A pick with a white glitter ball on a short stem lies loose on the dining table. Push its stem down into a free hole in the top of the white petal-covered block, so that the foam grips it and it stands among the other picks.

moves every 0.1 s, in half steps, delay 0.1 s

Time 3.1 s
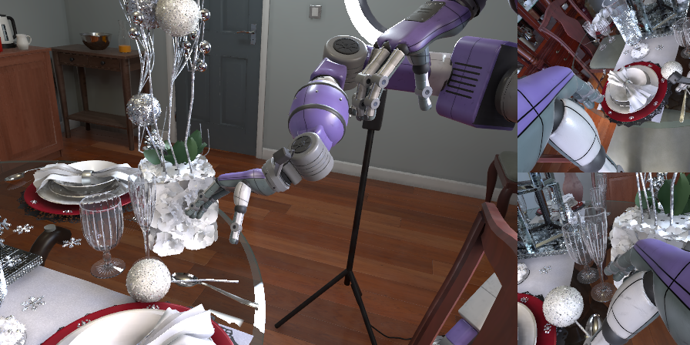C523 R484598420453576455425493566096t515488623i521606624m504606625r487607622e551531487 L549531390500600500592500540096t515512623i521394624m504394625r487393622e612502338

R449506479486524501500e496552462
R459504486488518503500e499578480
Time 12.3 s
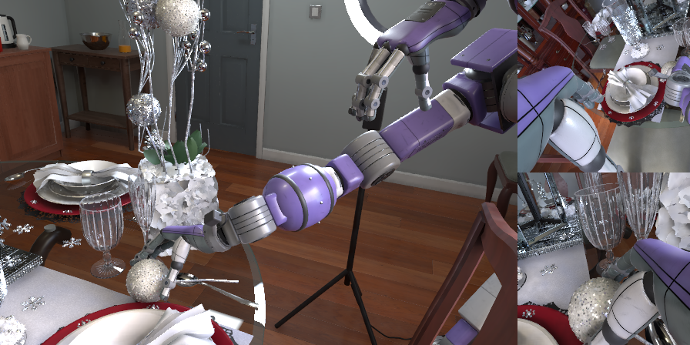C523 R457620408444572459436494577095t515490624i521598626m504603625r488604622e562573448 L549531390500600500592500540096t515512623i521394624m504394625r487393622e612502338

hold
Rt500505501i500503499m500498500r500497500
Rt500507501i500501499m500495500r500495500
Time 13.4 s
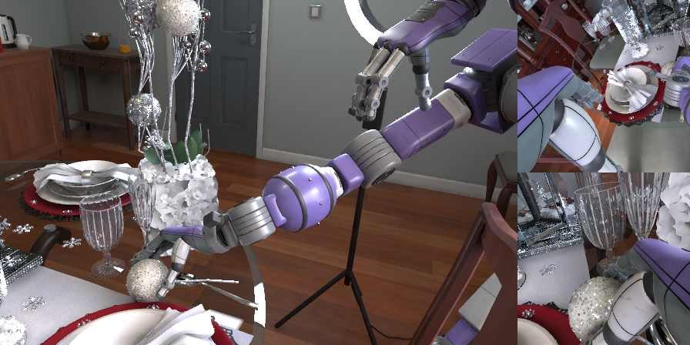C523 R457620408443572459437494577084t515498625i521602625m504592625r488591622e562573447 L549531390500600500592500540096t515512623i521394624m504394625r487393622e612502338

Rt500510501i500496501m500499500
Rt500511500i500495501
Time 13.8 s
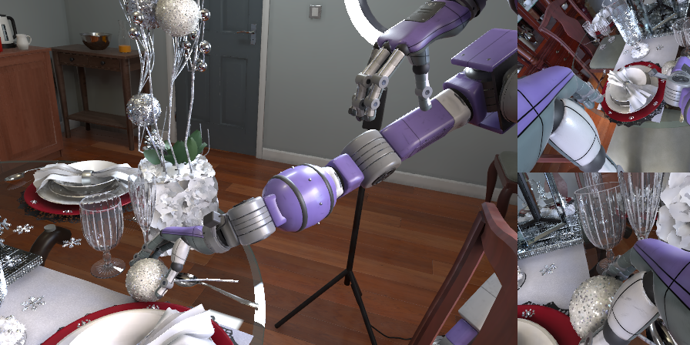C523 R457620408443572459437494577079t515503625i521599626m504594625r488593622e562573447 L549531390500600500592500540096t515512623i521394624m504394625r487393622e612502338

Ri500498501m500491500r500498500
Rt499506500
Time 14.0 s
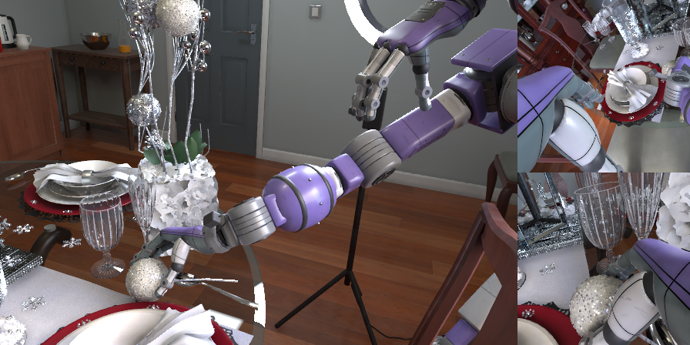C523 R457620408443572459437494577077t516504625i521598627m504594625r488593622e562573447 L549531390500600500592500540096t515512623i521394624m504394625r487393622e612502338

hold
Rt499509500i500498500
Rt500511500i500497500
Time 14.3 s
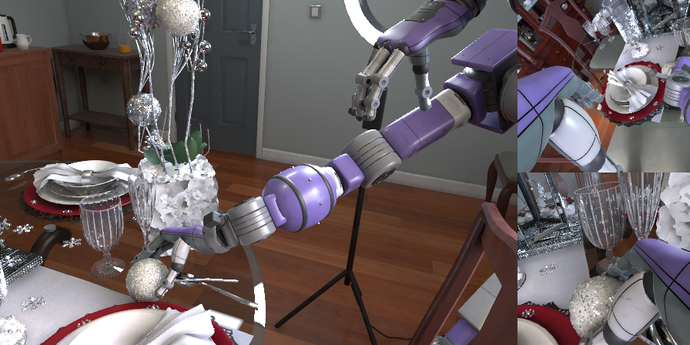C523 R457620408443572459437494577076t515503625i521596627m504593625r488592622e562573447 L549531390500600500592500540096t515512623i521394624m504394625r487393622e612502338

R502498500
R512480501498502504500t500511500i500498500m501491499r500499500
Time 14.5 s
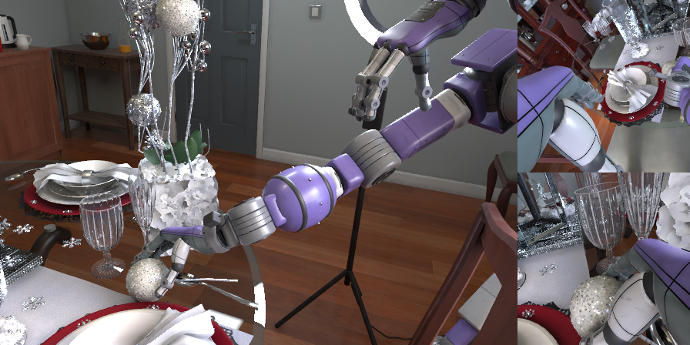C523 R457620408443572459437494577075t515504625i521594627m504593626r488592622e562573447 L549531390500600500592500540096t515512623i521394624m504394625r487393622e612502338

R526462503496502508500t499512500i500497500m501490499r500498500
R542446508493500512500e514554579
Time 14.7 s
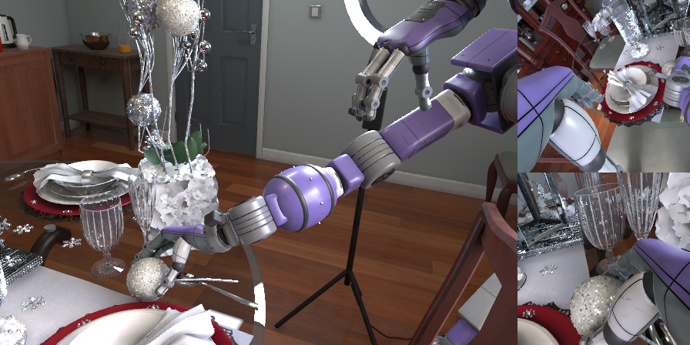C523 R457619408443572459437493577073t515505625i521594627m504593625r488592622e563575449 L549531390500600500592500540096t515512623i521394624m504394625r487393622e612502338

R555436513491500516500
R563428523489502521500
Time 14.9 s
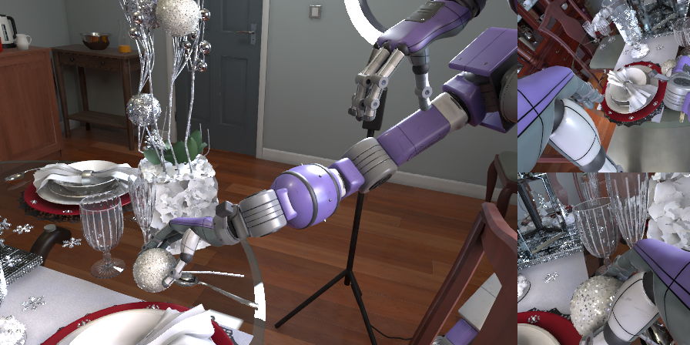C523 R461613409439568458438492578072t515505625i521592627m504592625r488590622e564580457 L549531390500600500592500540096t515512623i521394624m504394625r487393622e612502338

R564426529487502525500
R560426537485500527500
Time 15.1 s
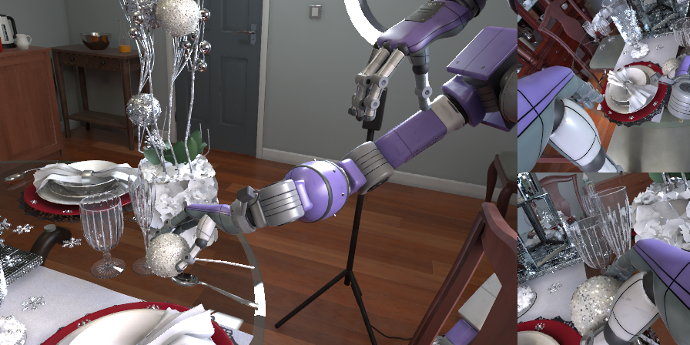C523 R468605411435562456439491579071t515506625i521592627m504592625r488590622e567586466 L549531390500600500592500540096t515512623i521394624m504394625r487393622e612502338

R554430543485500527500e524524575
R549430552485502527500t500511499i500498500m500490499r500499500e522516575
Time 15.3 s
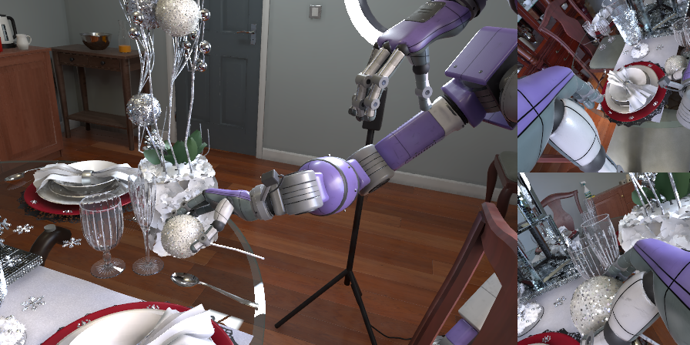C523 R474597414429553453440489579070t515506625i521592627m504591625r488590622e570590474 L549531390500600500592500540096t515512623i521394624m504394625r487393622e612502338

R543432558485500527500e526510573
R537434564485500527500e528506575
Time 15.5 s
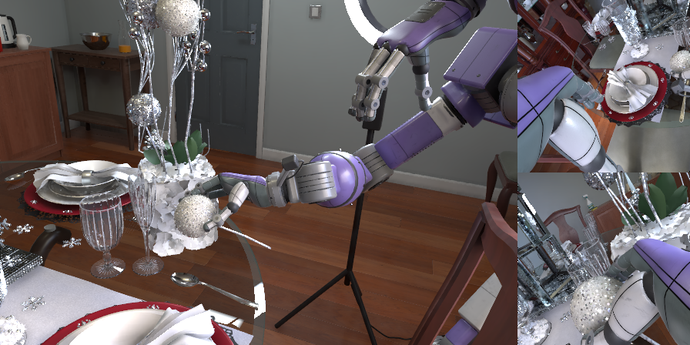C523 R480589420424543452442487580070t515507625i521592627m504591625r488590622e573592482 L549531390500600500592500540096t515512623i521394624m504394625r487393622e612503338

R532436572483500527500t501512500i500497500m500489500r500498500e528500577
R524442575483500527500e528496577
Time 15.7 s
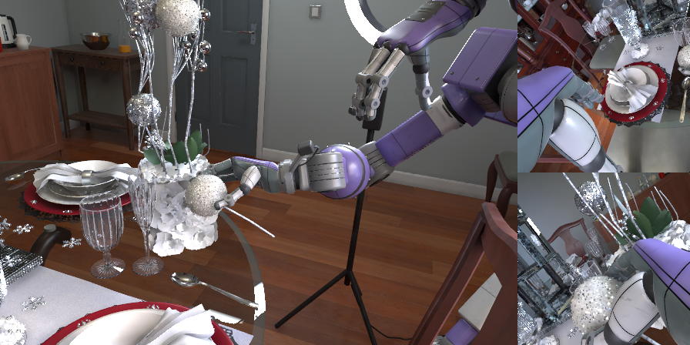C523 R484582426420533449443486581069t515507624i521591627m504591625r488589622e576592490 L549531390500600500592500540096t515512623i521394624m504394625r487393622e612502338

R518442581483500527500e530488577
R512444583485500525500t499513500i500497500r500498500e532484574
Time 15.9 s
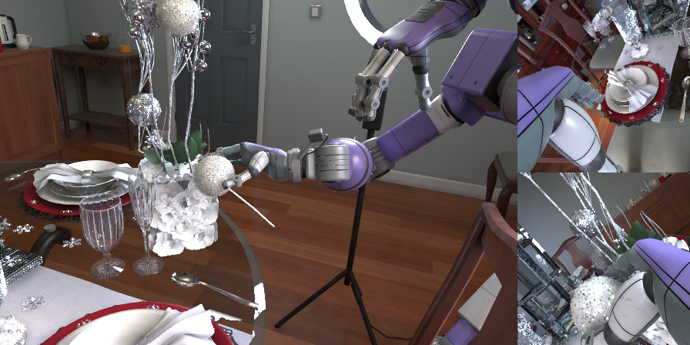C523 R486575434418523448444486582068t516507624i521590627m504590625r488588622e578592498 L549531390500600500592500540096t515512623i521394624m504394625r487393622e612503338

R506446586485500527500e533486566
R500450584483500527500e544504546 L487504511504502500500
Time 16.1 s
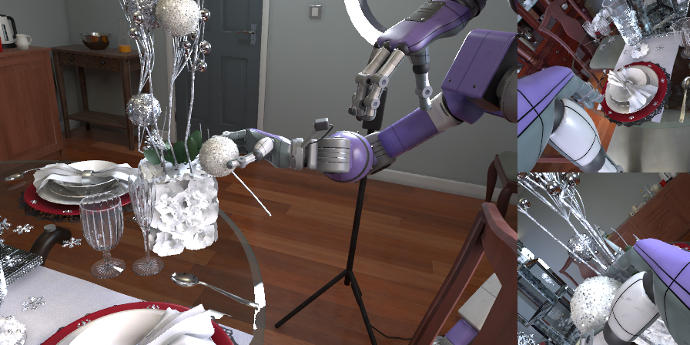C523 R488569443416512447445485582067t516507625i521590627m504590626r488587622e582590506 L549531390500600500592500540096t515512623i521394624m504394625r487393622e612502338

R494452584483500525500e553526517 L467508530510508499500
R488452587483500525500e552540493 L448514547516512499500
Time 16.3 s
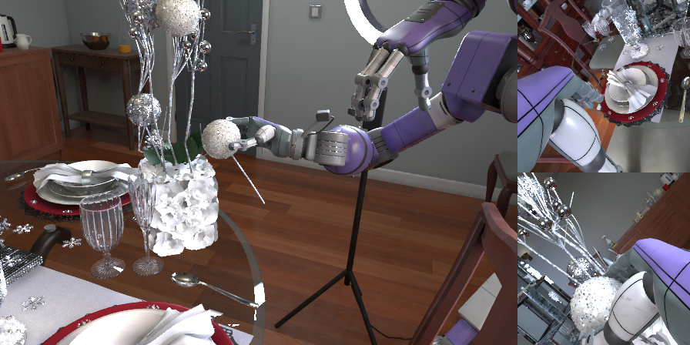C523 R488563452416501446447484583067t515508625i521590627m504590626r488586622e586590511 L548531390500600501592500540096t515512623i521394624m504394625r487393622e611503338

R485454591483500527500e545548474 L435520557520516499500
R478452587481500529500e532548452 L429520562522516499500
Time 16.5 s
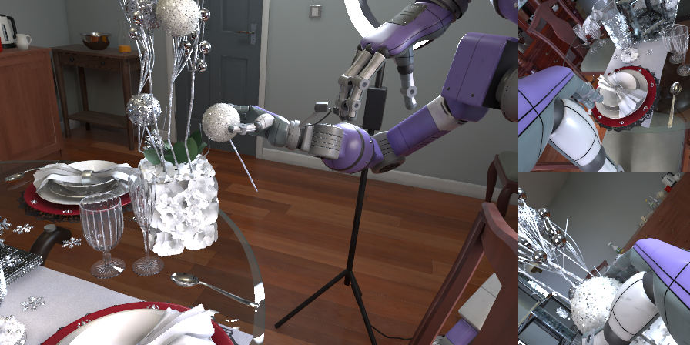C523 R487559458416493446447485584067t515508625i521590627m504589626r488586622e591593511 L545532394501600505593498537096t515512623i521394624m504394625r487393622e608505341

R474452583481500529500e512544429 L429520562522516499500
R468446580479500529500m501490498e489538408 L427520564522518499500
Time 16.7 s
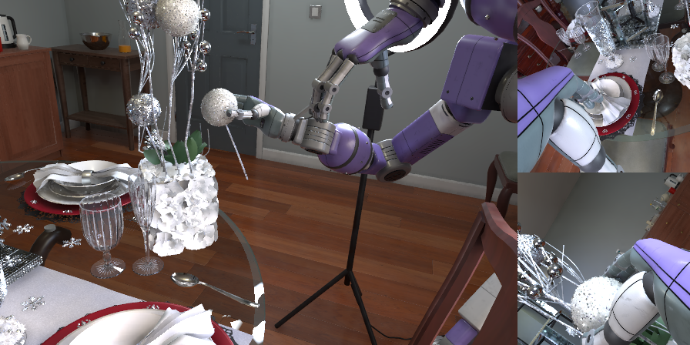C523 R485552470418479446449485584066t515508625i521590627m504589626r488586622e595598507 L536534402503599514595493530096t515512623i521394624m504394625r487393622e604508345

R464444572479502529500e467524396 L427522566522518501500
R459440562480502531500e444502393 L429520564522516501500
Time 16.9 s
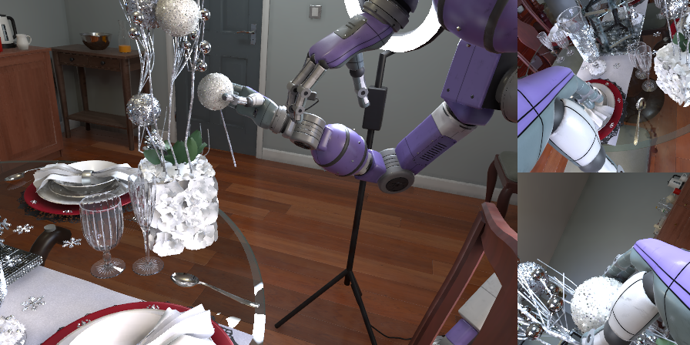C523 R482546479421467448450485585066t515508625i521590627m504589625r488586622e594602499 L529536409505598521597490523096t515512623i521394624m504394625r487393622e599511351

R457434552480500531500e429480397 L431520562522516501500e471518564
R456434540481500527500 L435520559522516499500e479504567
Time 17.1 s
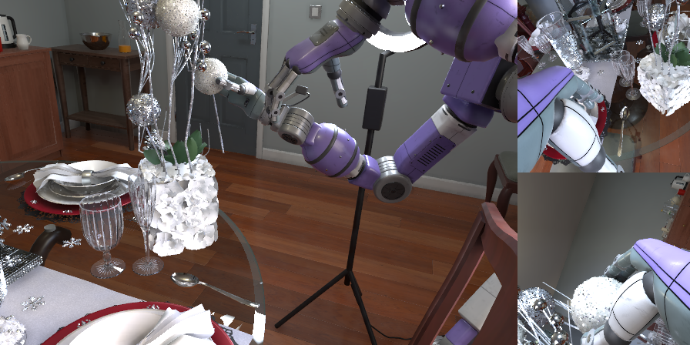C523 R478539486425455451452486586066t515508625i521589627m504589625r488586622e589603488 L522538416507596528598488516096t515512623i521394624m504394625r487393622e595514357

R457438526485500523500 L443516551518514501500e483500567
R463448516487500519500 L452510542514510501500e489502567
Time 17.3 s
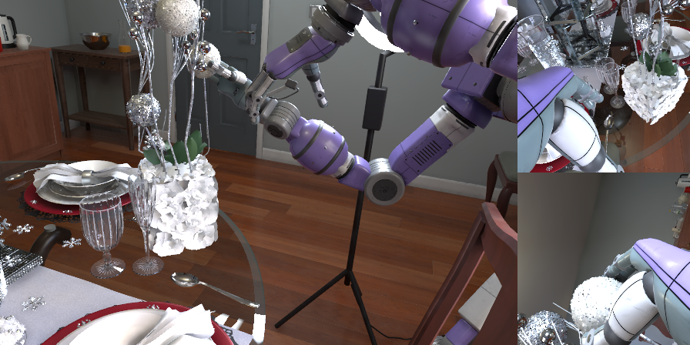C523 R475533489430446453452487587066t515508625i521589627m504589625r488586622e581599479 L516540421509594534599487511096t515512623i521394624m504394625r487393622e593515365

R468454510489500515500 L460508534512508501500e489506565
R480472505492502508500 L473506521508504502500
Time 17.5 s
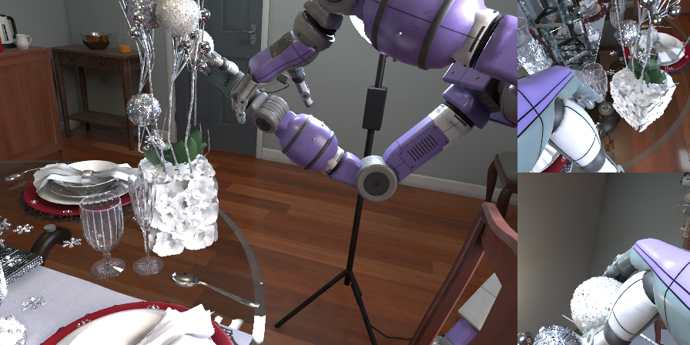C523 R470526492436437456453487588066t515508625i521589627m504589625r488586622e574594473 L510542428511591540599486504096t515512623i521394624m504394625r487393622e591515372

R492486502 L489504511504502502500
hold
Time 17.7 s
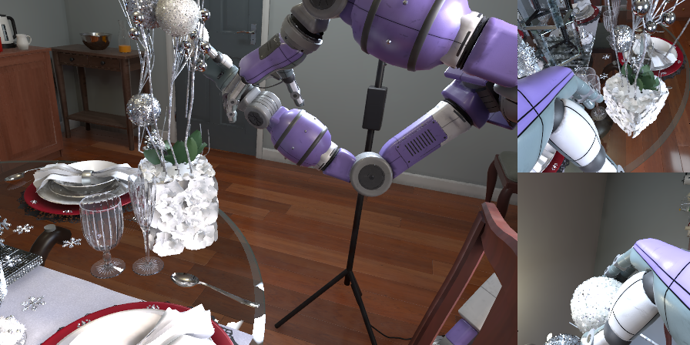C523 R467522493438434458454488588066t515508625i521589627m504589625r488586622e570590469 L507542430512590542599486502096t515512623i521394624m504394625r487393622e591515378

L500498500
hold
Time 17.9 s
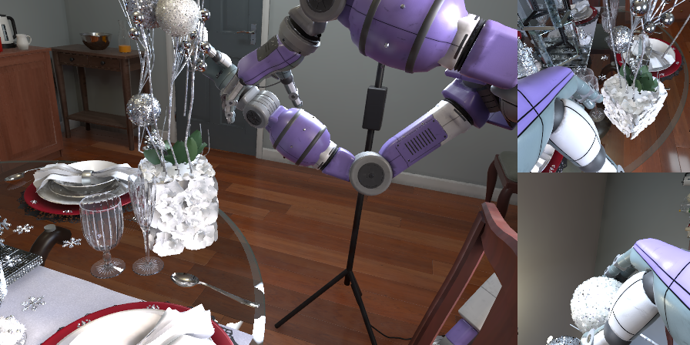C523 R467522493438433459455488588066t515508625i521589627m504589625r488586622e570589469 L506542431512589543599486501096t515512623i521394624m504394625r487393622e590516378

R502510498500498498500
R502524496502498498500
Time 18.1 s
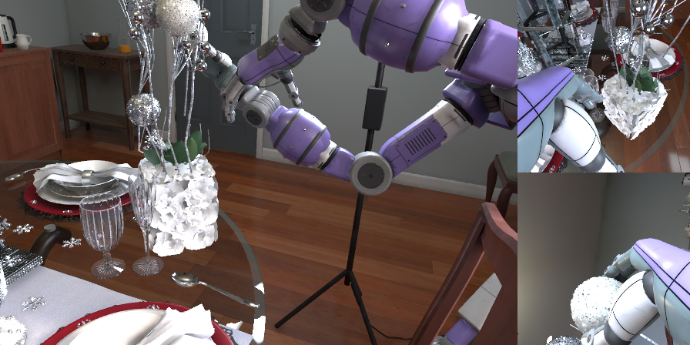C523 R467522493438433459455488588066t515508625i521589627m504589625r488586622e570589469 L506542431512590543599486501096t515512623i521394624m504394625r487393622e591516378

R504536492502498496500
R503544488502496496500
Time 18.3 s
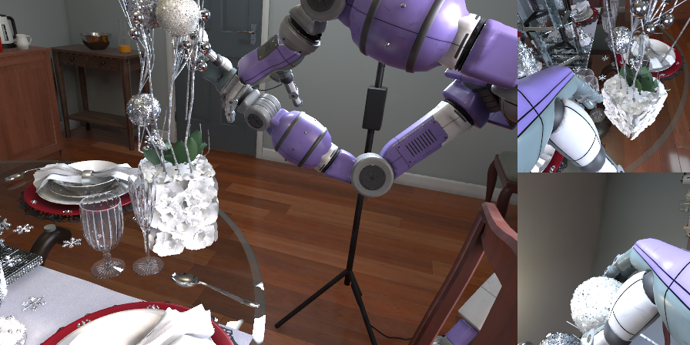C523 R467525493437434458454488588066t515508625i521589627m504589625r488586622e571591469 L506542431512590543599486501096t515512623i521394624m504394625r487393622e591516378

R501546482502496496500
R499544478502498496500
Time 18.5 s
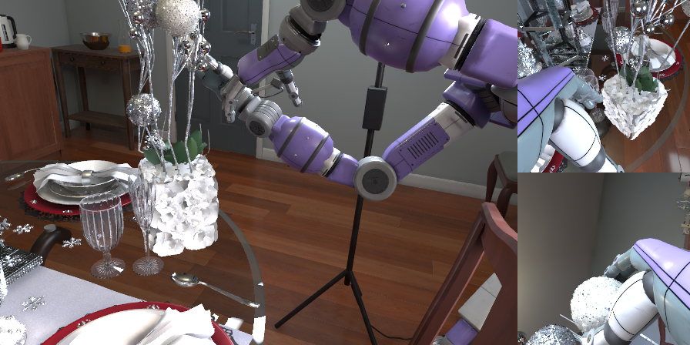C523 R468530491437436457452488587066t515508625i521589627m504589625r488586622e573593469 L506542431512590543599486501096t515512623i521394624m504394625r487393622e591516378

R495542472506500496500
R492536468512500495500
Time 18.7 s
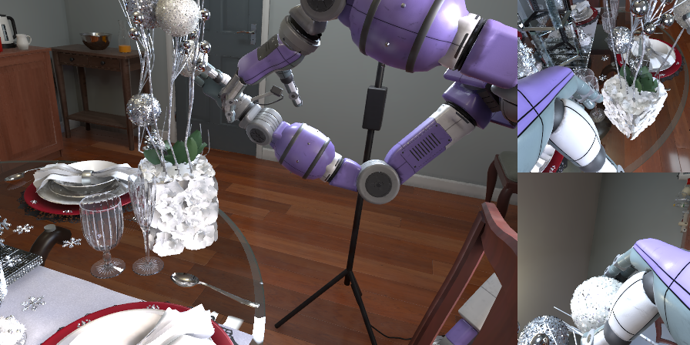C523 R467534488436437456452488587066t515508625i521589627m504589625r488586622e574594467 L506542431512590543599486501096t515512623i521394624m504394625r487393622e591516378

R494528466514500497500
R498524468516500499500e503504484
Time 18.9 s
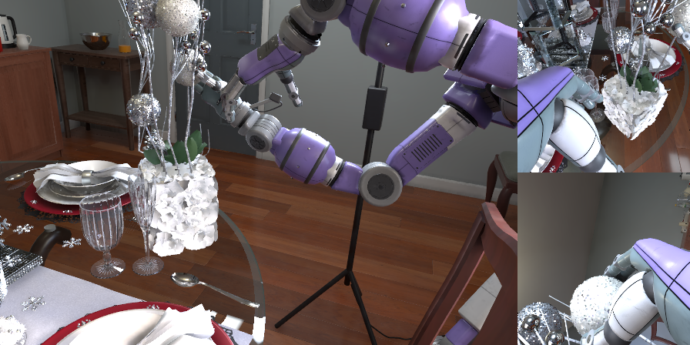C523 R466538485435440453451485586067t515507625i521590626m504589625r488586622e575594466 L506542431512590543599486501096t515512623i521394624m504394625r487393622e591516378

R501520474514500501500
R501518480512500501500t500514499i500497500r500498500
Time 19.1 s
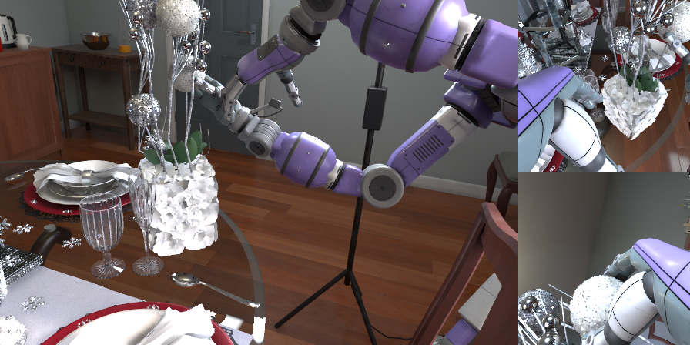C523 R466541481435443450452480585068t515506625i521590626m504590625r488586622e576595464 L506542431512590543599486501096t515512623i521394624m504394625r487393622e591516378

R499512488508500502500
hold
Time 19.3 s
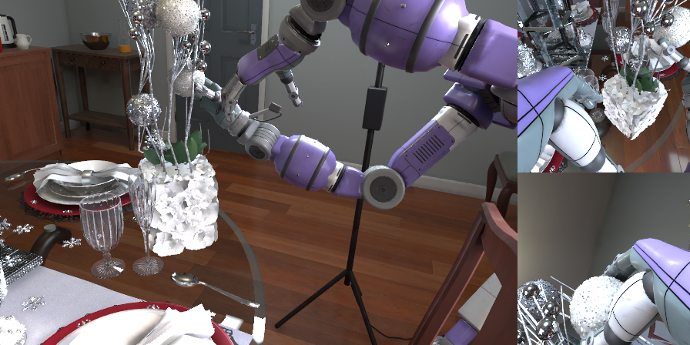C523 R466542480435444448452477585070t515506625i521590626m504590625r488586622e576595463 L506542431512590543599486501096t515512623i521394624m504394625r487393622e591516378

hold
hold
R502502498t501518499i499497500r500499500
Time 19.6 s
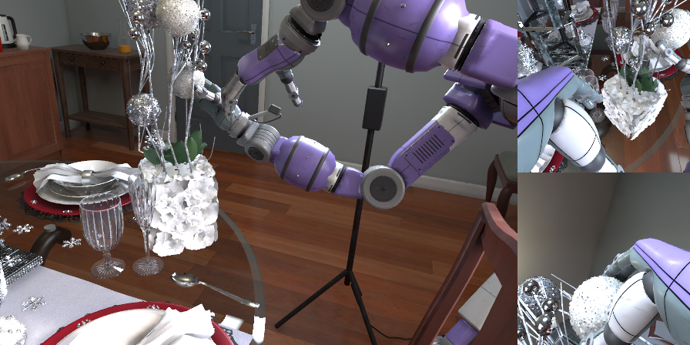C523 R466543479436445447452476584072t515504624i521591626m504590625r487586622e576595463 L506542431512590543599486501096t515512623i521394624m504394625r487393622e591516378

R504504496504500502500
R506506494506500502500
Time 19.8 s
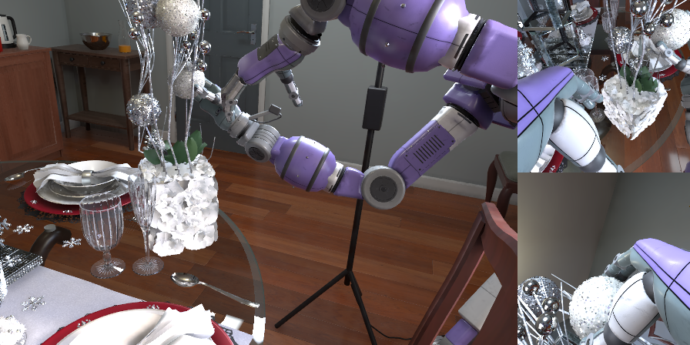C523 R467543479436445447452475584073t515503624i521591626m504591625r487587622e576595463 L506542431512590543599486501096t515512623i521394624m504394625r487393622e591516378

R504508494
R502510494504500500500
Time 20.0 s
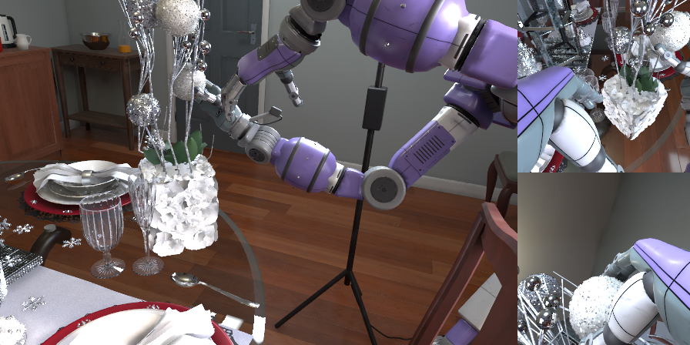C523 R467544478436446446452473584074t516503624i521592626m504592625r487587622e576595463 L506542431512590543599486501096t515512623i521394624m504394625r487393622e591516378

R500510494
R500510496502500500500
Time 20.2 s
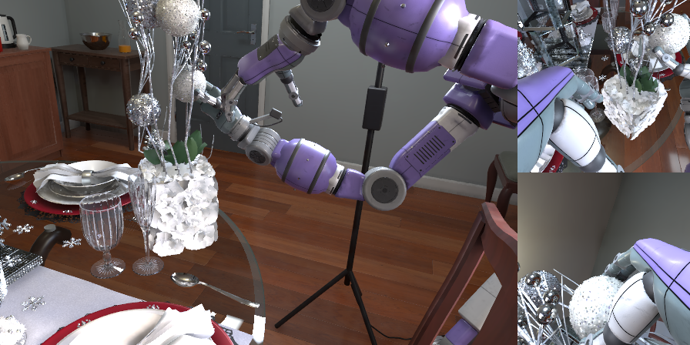C523 R467545478436447445452472583075t516502624i521592626m504592625r487587622e577596462 L506542431512590543599486501096t515512623i521394624m504394625r487393622e591516378

R500510496502500500500
R498514496
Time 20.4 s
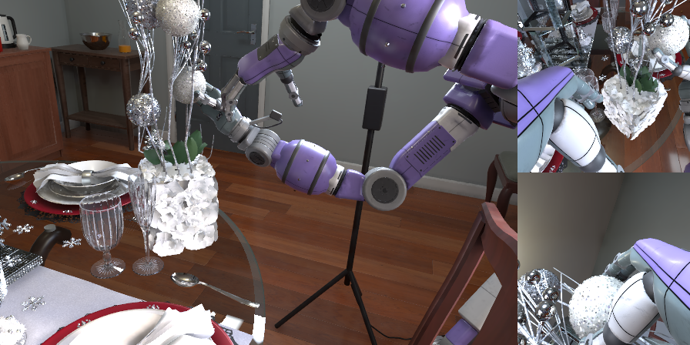C523 R467545477436447445452471583075t516503624i521592626m504592625r487587622e577596462 L506542431512590543599486501096t515512623i521394624m504394625r487393622e591516378

R498500502t498519500i499494501m500488500r501499500
R498498502
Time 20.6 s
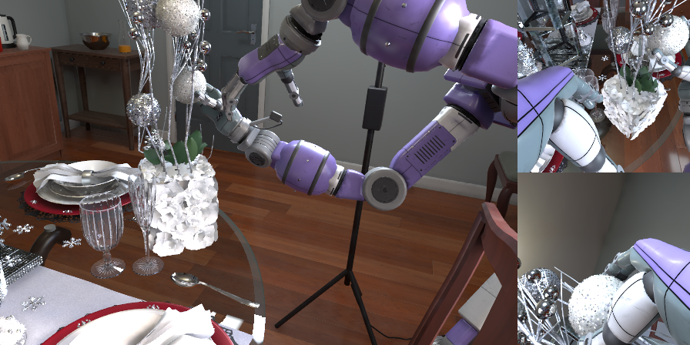C523 R467545477436447444453470583075t517503624i522593626m505593625r487587622e577596462 L507542431512590543599486501096t515512623i521394624m504394625r487393622e591516378

Rt497518500m500486499
hold
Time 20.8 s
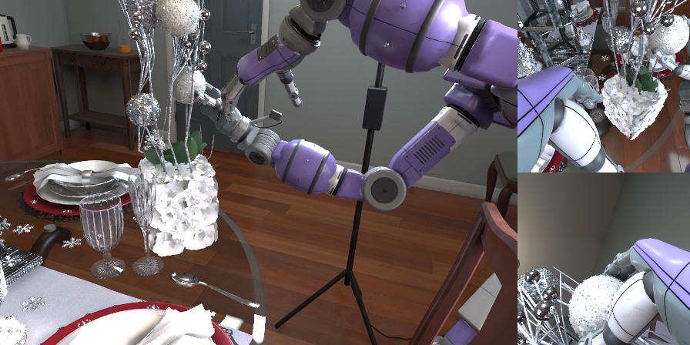C523 R467545477436447444452471583075t516503624i521593626m504593625r487587622e577596463 L506542431512590543599486501096t515512623i521394624m504394625r487393622e591516378

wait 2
R500498500
R500496500
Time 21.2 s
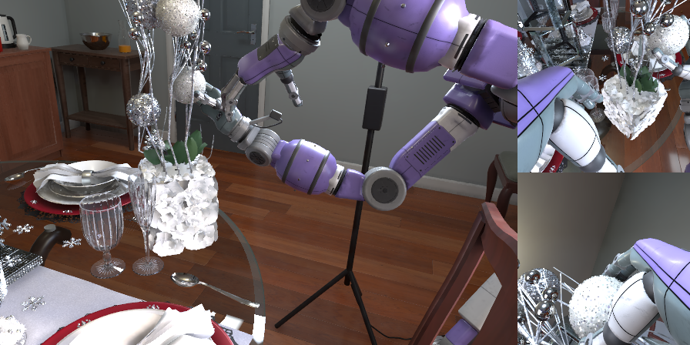C523 R467545477436447445452471583075t516503624i521592626m504592625r487587622e577596463 L506542431512590543599486501096t515512623i521394624m504394625r487393622e591516378

R500492500502500498500
R496494500504502498500
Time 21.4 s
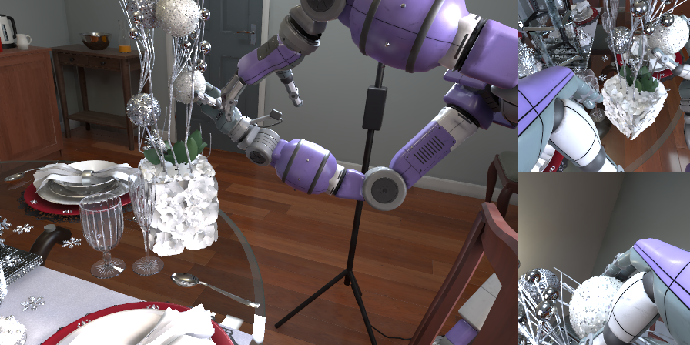C523 R467545477436447444452471583075t515502624i521592626m504592625r487587622e577596463 L506542431512590543599486501096t515512623i521394624m504394625r487393622e591516378

R492496502504502496500
R490498501504502496500
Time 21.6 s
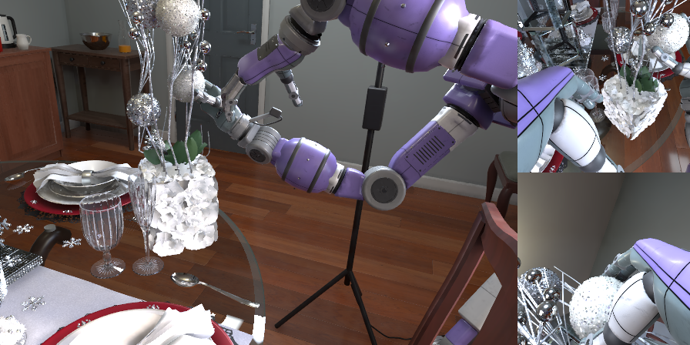C523 R467544477435449444452471583075t515502624i521592626m504592625r487587622e577596464 L506542431512590543599486501096t515512623i521394624m504394625r487393622e591516378

R492498500506502496500
R492498498506502496500
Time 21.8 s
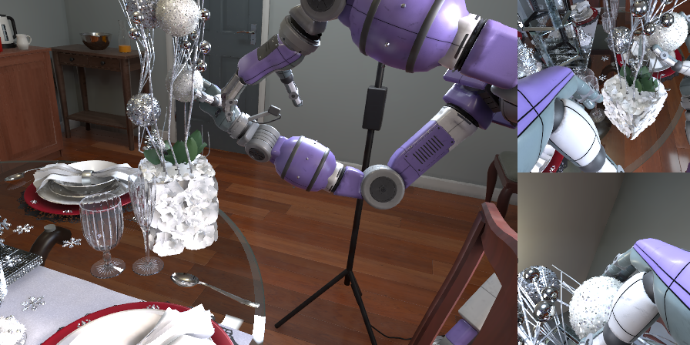C523 R466544477434450444452470583075t516502624i521592626m504592625r488587622e576596465 L506542431512590543599486501096t515512623i521394624m504394625r487393622e591516378

R492496500504502494500
R492496500504502494500
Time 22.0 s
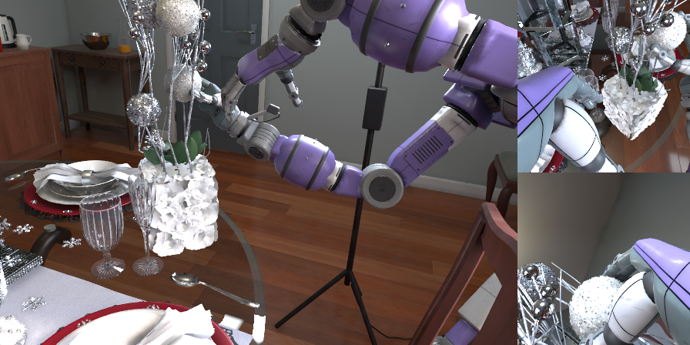C523 R465544477432453443452469582075t515502624i521592626m504592625r488587622e576596466 L506542431512590543599486501096t515512623i521394624m504394625r487393622e591516378

R492500498504502496500
R496506498
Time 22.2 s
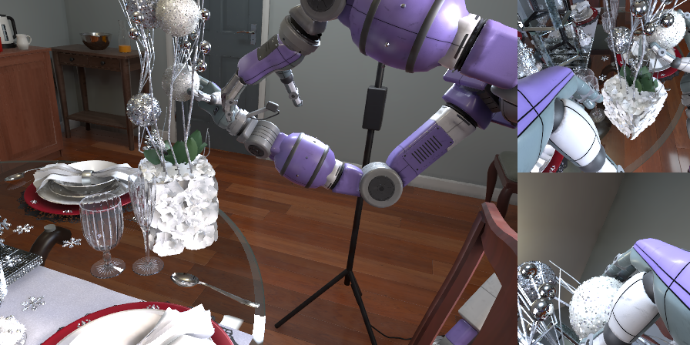C523 R464543477431455443452470582075t515502624i521592626m504592625r488587622e576596467 L506542431512590543599486501096t515512623i521394624m504394625r487393622e591516378

R500508498
R502510500
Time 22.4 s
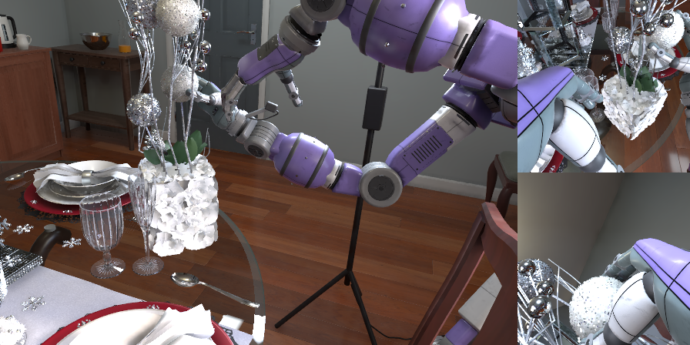C523 R463544477430456443453469582075t515502624i521592626m504592625r488587622e576595467 L506542431512590543599486501096t515512623i521394624m504394625r487393622e591516378

R502510500
R502514498502500502500t498520499i499495500r501499500
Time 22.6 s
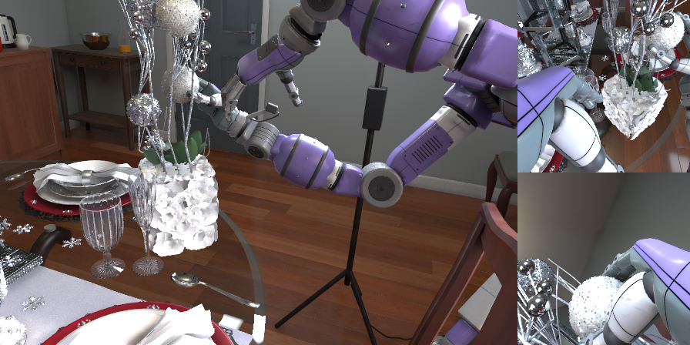C523 R464545477431456443453469582075t516502624i521592626m504592625r488587622e576596467 L506542431512590543599486501096t515512623i521394624m504394625r487393622e591516378

R498500500500500500500
hold
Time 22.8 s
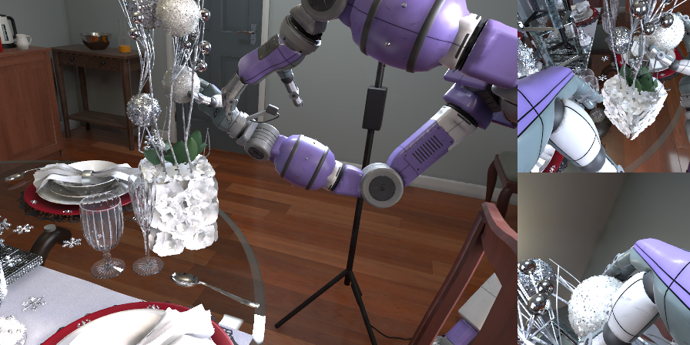C523 R464545477431455443453468582075t517503624i521593626m504592625r488588622e576596466 L507542431512590543599486501096t515512623i521394624m504394625r487393622e591516378

hold
hold
